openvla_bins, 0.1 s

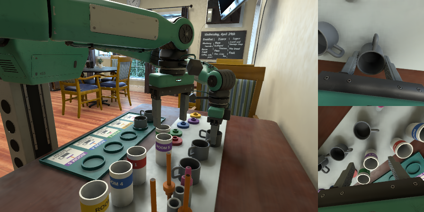R 31 35 476, -2 96 29, -82 15 -55, 77. L 203 114 657, -2 96 28, 43 -25 87, 56. Base. Camera 326, 2 -96 -28

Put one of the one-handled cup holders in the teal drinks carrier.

128 128 128 128 128 128 178 128 122 126 128 135 130 111 128 128 128
